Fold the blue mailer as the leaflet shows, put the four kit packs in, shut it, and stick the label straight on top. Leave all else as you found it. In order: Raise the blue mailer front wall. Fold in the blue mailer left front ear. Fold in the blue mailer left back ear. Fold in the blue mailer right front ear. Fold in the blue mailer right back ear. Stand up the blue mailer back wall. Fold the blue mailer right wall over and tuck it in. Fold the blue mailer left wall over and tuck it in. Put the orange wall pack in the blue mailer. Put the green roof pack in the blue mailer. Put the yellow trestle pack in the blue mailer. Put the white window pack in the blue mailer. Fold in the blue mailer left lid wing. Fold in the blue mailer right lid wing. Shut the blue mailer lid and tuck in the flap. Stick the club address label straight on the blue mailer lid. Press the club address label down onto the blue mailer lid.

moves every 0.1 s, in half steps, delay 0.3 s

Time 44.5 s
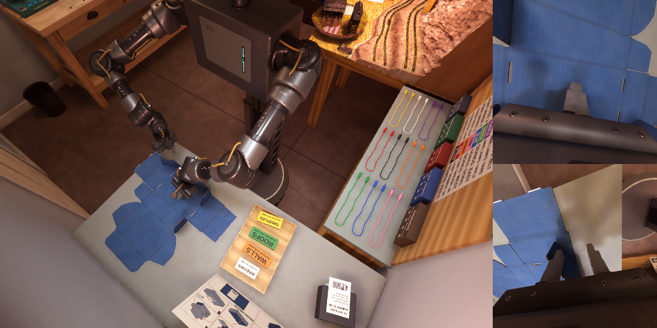C561 R401762403499598482563514577044e359667454 L417769354458590487431478569000e490670336

R554502462495498488484e518508476
R548502465499498483500
R541500464502498483492
R533500468502500486500 L499518502503500500500
R528500474501500490500
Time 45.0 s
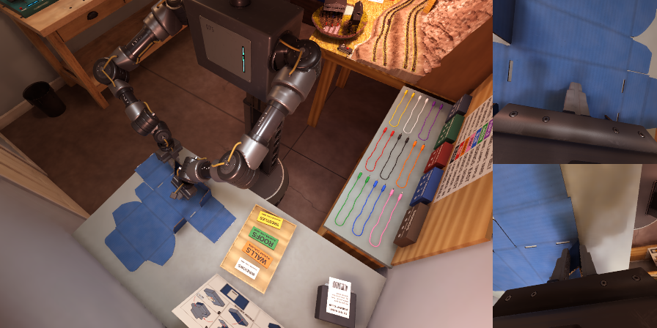C561 R412763391507598480563512577016e365669445 L417769354458590487431478569000e490670336

R516500485
R502498494498500499524
R487486502497500503500
R475468505496500505500
R464442511499500507500
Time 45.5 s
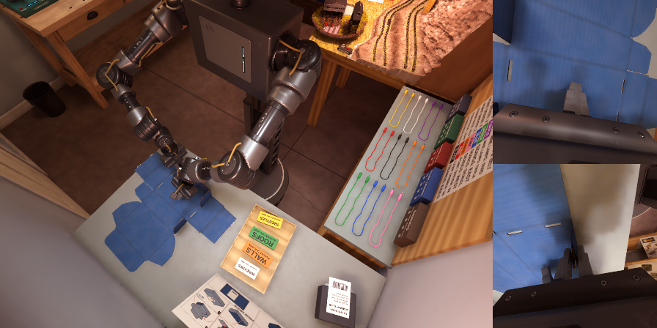C561 R419762386515597481563505577012e369671440 L417769354458590487431477569000e490670336

R453426518505496510495
R439440513506476511500
R425464504505454512489e475440505
R419486496504440514500
R417496489504438514495
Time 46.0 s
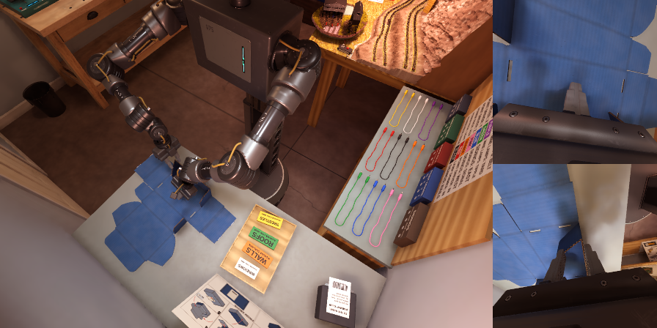C561 R411750389510598481561510579036e363663442 L417769354458590487431477568000e490670336

R419508483505438512500
R423518476504440511495
R427526474502440513500
R426528473502438513495
R427530471502438513500
